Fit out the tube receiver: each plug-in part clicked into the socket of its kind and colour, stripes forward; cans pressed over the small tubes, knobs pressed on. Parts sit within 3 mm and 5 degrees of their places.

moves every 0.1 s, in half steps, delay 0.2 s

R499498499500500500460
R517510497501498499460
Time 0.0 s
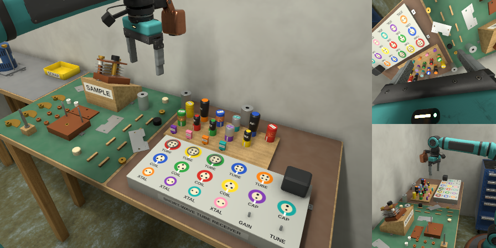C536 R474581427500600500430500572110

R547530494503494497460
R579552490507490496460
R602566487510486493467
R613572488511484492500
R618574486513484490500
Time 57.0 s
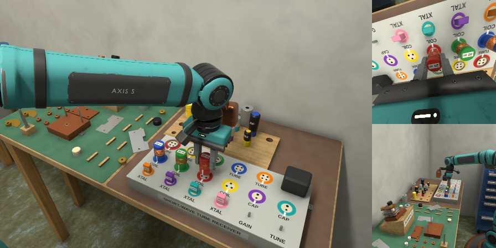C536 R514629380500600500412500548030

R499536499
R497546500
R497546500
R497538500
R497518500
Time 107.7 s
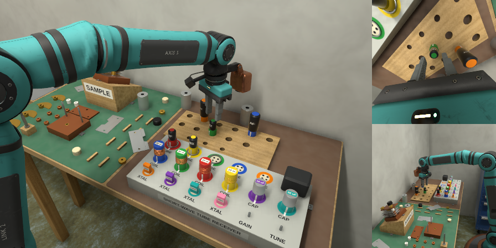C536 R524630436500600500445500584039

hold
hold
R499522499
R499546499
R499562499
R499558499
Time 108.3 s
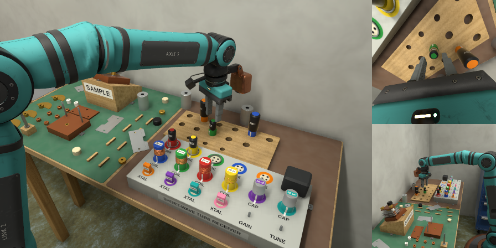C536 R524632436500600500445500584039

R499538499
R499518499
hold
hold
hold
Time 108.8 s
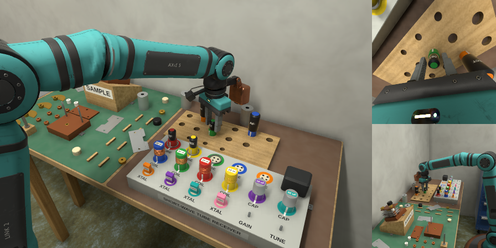C536 R524641436500600500445500584039

R499498499500500500461
hold
hold
hold
hold
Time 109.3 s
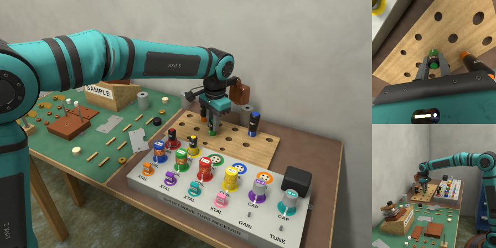C536 R524641436500600500445500584023

hold
R499470487500496500500
R498446469500490500500
R495434435500478500500
R495440399499466499500
R495452383499458499500
R495458374500454500500
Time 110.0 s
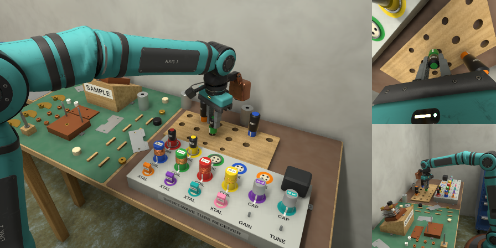C536 R524633428500600500437500578023

R495464371500452500500
R495470374500454500500
R495484388499460499500
R496498409499470499500
R497510442497482500500
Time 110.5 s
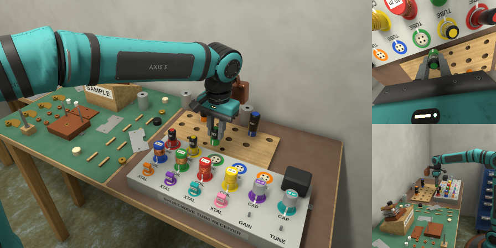C536 R523627403500600501415500553023

R498512472
R499510490
R499504499500498500500
hold
hold
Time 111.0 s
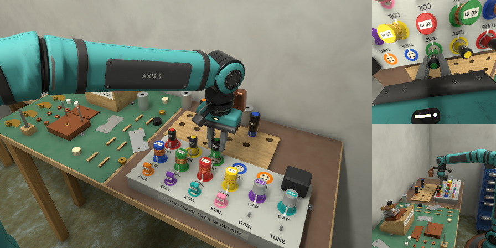C536 R523629396500600500411500546023

hold
R496504499
R496510499
R496516499499500501500
R499522499
R500536500
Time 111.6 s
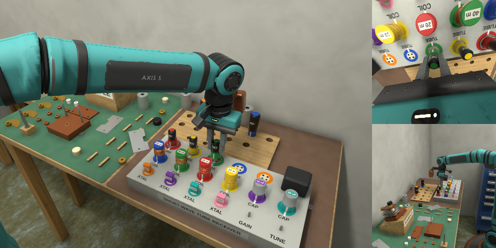C536 R522631395500600500411500546023

R499548499
R499546499
R499540499
R499514499
R497498500
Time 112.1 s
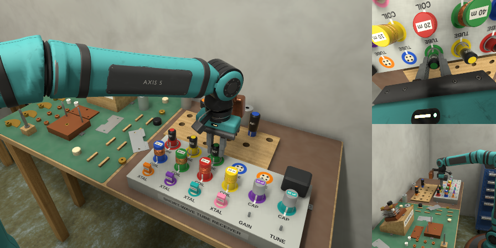C536 R523633395500600500411500546023

R497494500
R497492500
hold
hold
R499492499501500499524
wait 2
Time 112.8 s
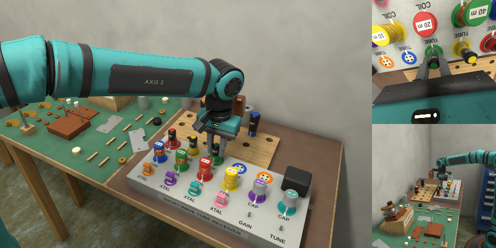C536 R523633395499600499411500546023

hold
hold
hold
R501466504500502500500
R510436513500504500500
R533424540500506500500
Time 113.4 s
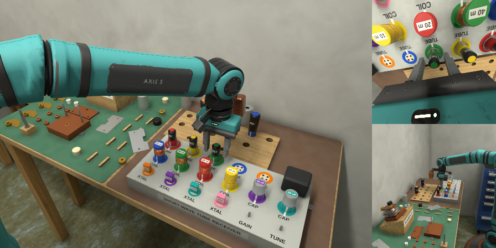C536 R523633395500600500411500546047

R560440567500510500500
R581462592500512500500
R590476602500512500500
R593482605500512500500
R593486605501512499500
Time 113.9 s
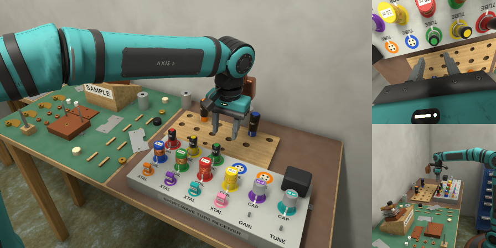C536 R533621407500600500414500551047

R593490605501512499500
R590494602501512499500
R576504588501510499500
R561516569501508499500
R536520543
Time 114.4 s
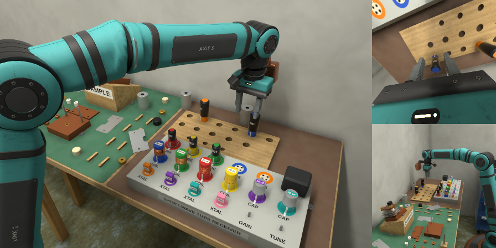C536 R552619428500600500419500558047

R517516520
R503510506
hold
hold
hold
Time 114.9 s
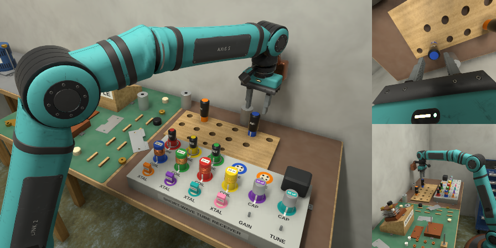C536 R559623435500600500420500560047

hold
R499528501500502500500
R499558501500504500500
R500576500
R499572499500504500500
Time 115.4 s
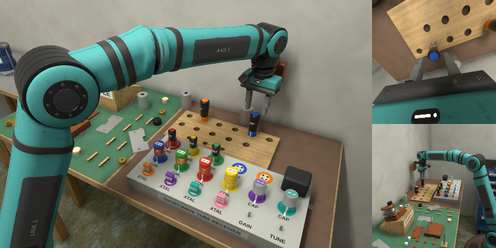C536 R559627435500600500421500561047

R497546497
R497522500
hold
hold
hold
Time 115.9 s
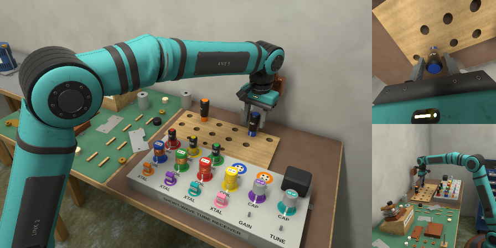C536 R559636435500600500422500562047

R499498499500500500460
R499498499500500500460
R499498499500500500460
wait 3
R493472487
R486448471500498500500
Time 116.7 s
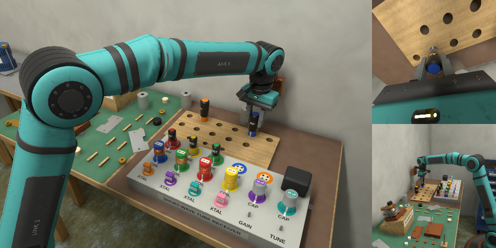C536 R559637435500600500422500562033

R473436440500494500500
R460444407497490500500
R454456389499488499500
R450464379500486500500
R448466378500486500500
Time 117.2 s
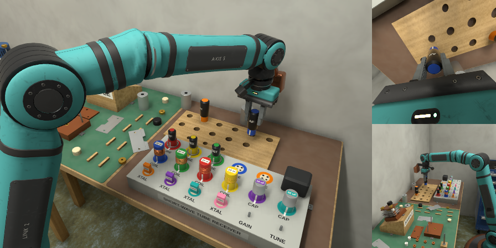C536 R554627423500600500419500559033

R448470378499486501500
R448472378499488501500
R448478380499488501500
R455490396500490500500
R465502417499492499500
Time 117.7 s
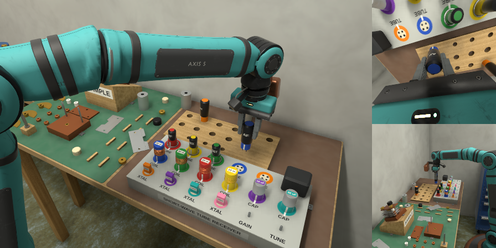C536 R544622398500600501414499551033

R478512449499494499500
R489514474
R494510491
hold
R497500500
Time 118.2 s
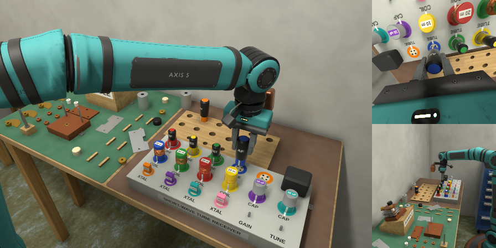C536 R539624387500600500412500547033

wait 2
R497502500
R496508499499502501500
R496516499
R497524500
R497536500
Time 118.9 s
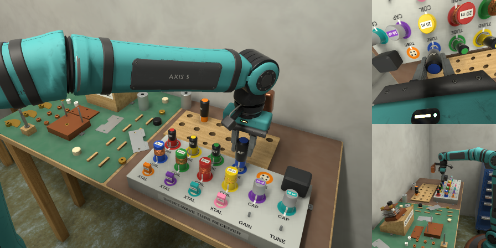C536 R539625387500600500412500548033

R497548500
R497546500
R497540500
R497514500
R497498500
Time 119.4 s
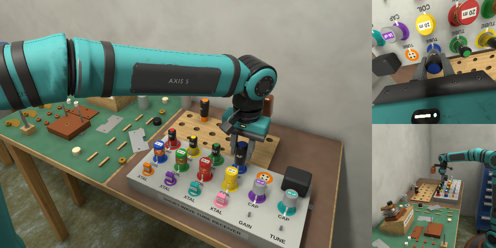C536 R539629387501600500413501549033

R497494500
R497492500
hold
hold
R497492500500498500515
hold
